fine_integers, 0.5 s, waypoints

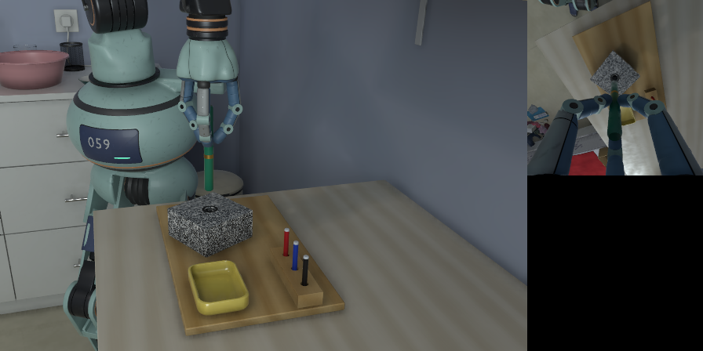R 371 334 190, 0 0 -100, 39 92 0, 10, tips 0 -14 146, 10 7 146, -12 7 146. Base. Camera 1126 563 446, -91 -17 -38, -19 98 2
37112,33390,19004,-6206,-30758,11,1021,0,-1366,14616,1042,666,14619,-1151,665,14621,0,0,0

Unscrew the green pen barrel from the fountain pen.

37134,33417,18328,-17948,-25746,-11,0,0,-434,14180,-3,-84,13976,-46,-11,13953,-32,-36,2
